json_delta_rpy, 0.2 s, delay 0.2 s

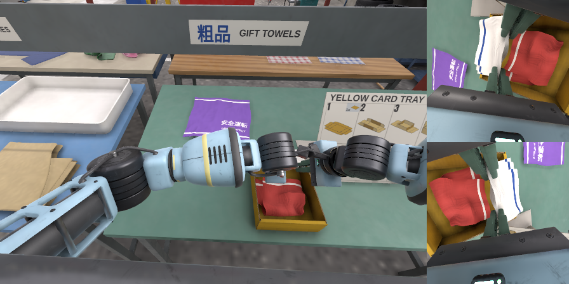R 482 -242 915, 47 19 -86, 88 1 48, 4. L 484 -160 915, 46 -24 -86, -88 0 -47, 4. Base. Camera 143 4 1396, 66 3 -75, 5 -100 0

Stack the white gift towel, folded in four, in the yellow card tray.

{"right": {"position": {"x": -11.5, "y": 0.8, "z": -6.7}, "grip": 0.00}, "left": {"position": {"x": -11.6, "y": 0.0, "z": -6.7}, "rotation": {"roll": -0.1, "pitch": 0.5, "yaw": 0.0}, "grip": 0.00}}
